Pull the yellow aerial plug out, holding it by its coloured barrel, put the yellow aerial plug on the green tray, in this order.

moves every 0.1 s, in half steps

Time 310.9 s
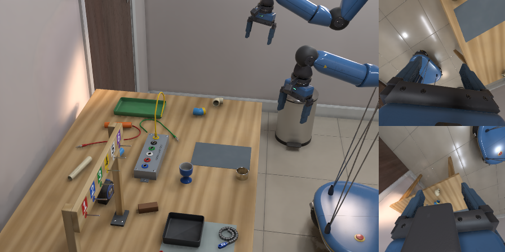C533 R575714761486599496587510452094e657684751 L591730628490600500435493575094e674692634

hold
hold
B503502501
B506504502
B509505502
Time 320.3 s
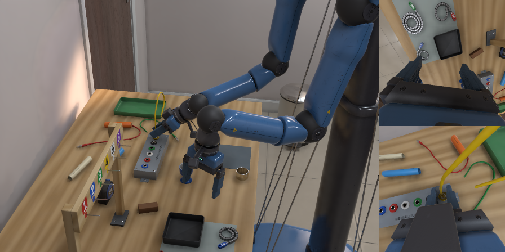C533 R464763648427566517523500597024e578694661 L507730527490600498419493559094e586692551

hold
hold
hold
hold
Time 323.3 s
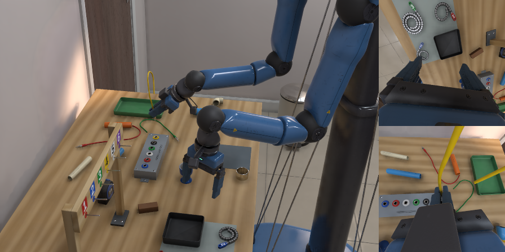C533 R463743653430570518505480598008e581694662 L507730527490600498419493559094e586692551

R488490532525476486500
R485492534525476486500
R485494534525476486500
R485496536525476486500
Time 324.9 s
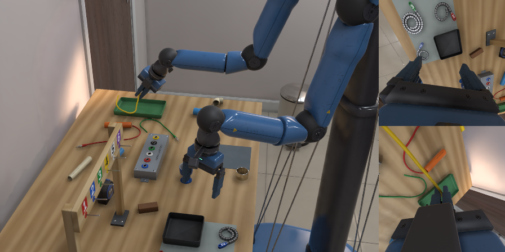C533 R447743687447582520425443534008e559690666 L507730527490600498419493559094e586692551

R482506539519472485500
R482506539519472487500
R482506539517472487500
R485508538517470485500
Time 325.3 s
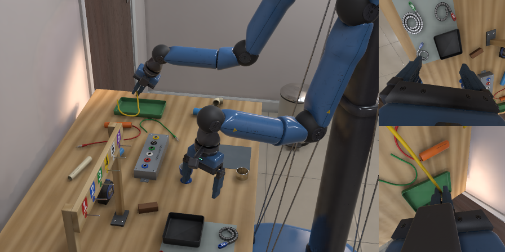C533 R444745695451584521415448511008e551687669 L507730527490600498419493559094e586692551

R485508538517470485500
R485510538517470485500
R485512536517470485500
R485514534517472487500
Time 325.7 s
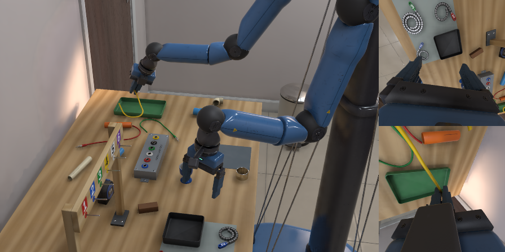C533 R440748704456587522410460481008e543683673 L507730527490600498419493559094e586692551

R488514532515472487500
R490514531513474486500
R493516525510476488500
R494516519510480490500
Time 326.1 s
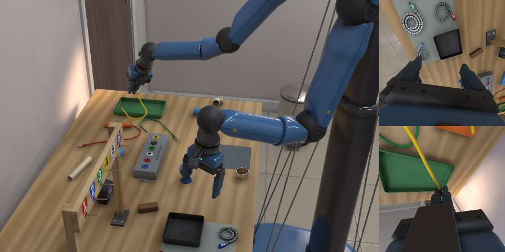C533 R437752710461589522413472460008e535678677 L507730527490600498419493559094e586692551

R495516517510482492500
R495516513507484493500
R498516510505488495500
R501512506505490497500
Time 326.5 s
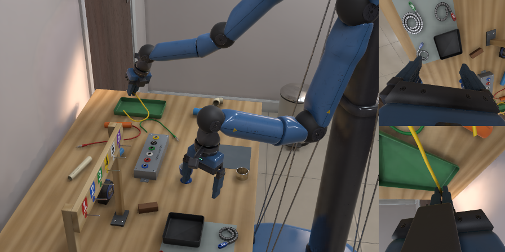C533 R436756713463590523417478449008e530674679 L507730527490600498419493559094e586692551

hold
R500500502
R500498500
hold
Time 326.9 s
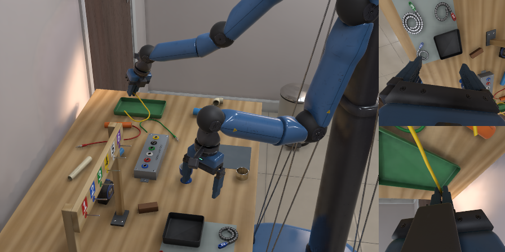C533 R436756713463590523417479448008e530674679 L507730527490600498419493559094e586692551

hold
hold
R519506497
R540514495
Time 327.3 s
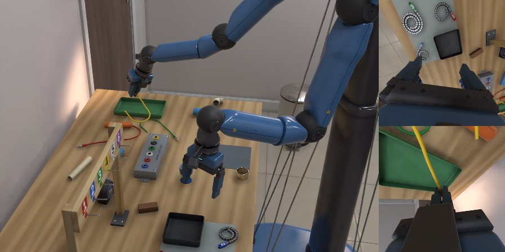C533 R439757713463590523417479448008e532675679 L507730527491600498419493559094e586692551

R554526494
R558532495
R549538497
R537544499
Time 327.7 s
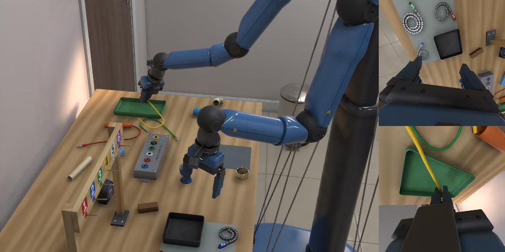C533 R451765712462590523417479448008e543683676 L507730527490600498419493559094e586692551

R520544500
R508538502
R502528502
R502520502
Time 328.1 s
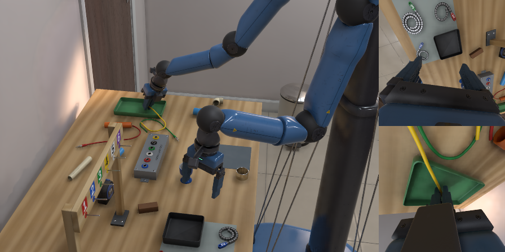C533 R452773712463590523417479448008e542682677 L507730527491600498419493559094e586692551

R500508500
hold
hold
hold
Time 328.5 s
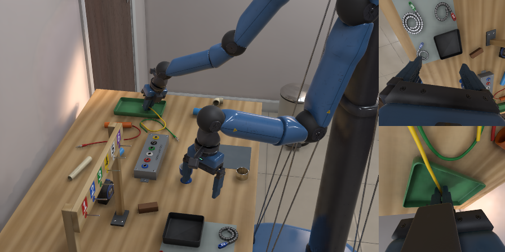C533 R452773712463590523417479448008e541681678 L507730527490600498419493559094e586692551

R500500500500500498514
hold
hold
hold
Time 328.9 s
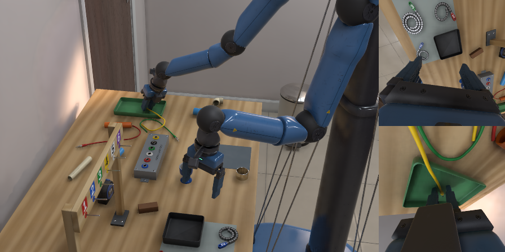C533 R452773712463590523417480448022e540681678 L507730527491600498419493559094e586692551

R502496500
R504484499
R509470496500500500540
R516458491500500500540
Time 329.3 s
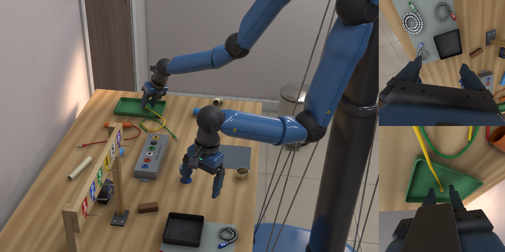C533 R454769712463590523417480448043e544683676 L507730527491600498419493559094e586692551

R523450488500500500540
R529444485500500500540
R534440484500500500529
R534442484
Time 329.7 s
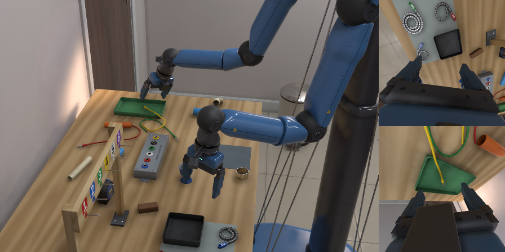C533 R460757709463590523417480448093e556689672 L507730527491600498419493559094e586692551

R533448486
R531456488
R527460487
R523466488
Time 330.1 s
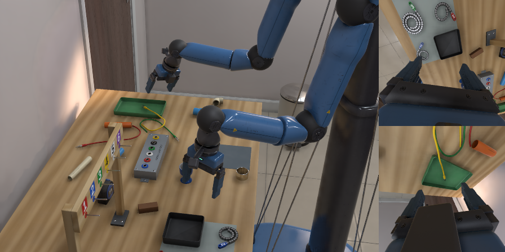C533 R467746705463590523417479448094e565692669 L507730527491600498419493559094e586692551

R520474492
R513486494
hold
hold
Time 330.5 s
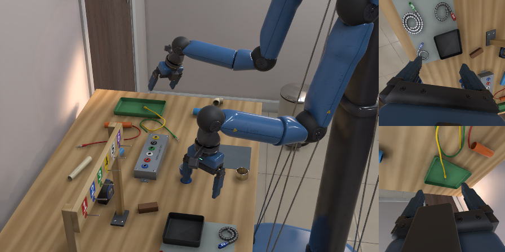C533 R469743704463590523417480448094e568692669 L507730527490600498419493559094e586692551

hold
hold
hold
R500498500
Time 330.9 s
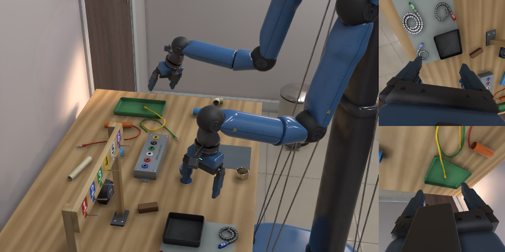C533 R469743704463590523417480448094e568692669 L507730527490600498419493559094e586692551

hold
hold
hold
hold
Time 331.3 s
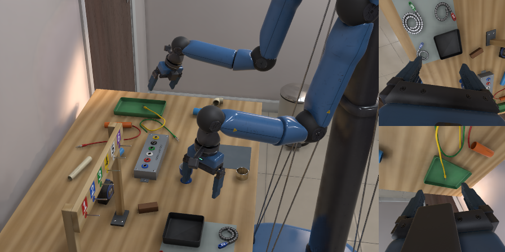C533 R469743704463590523417480448094e568692669 L507730527490600498419493559094e586692551

done
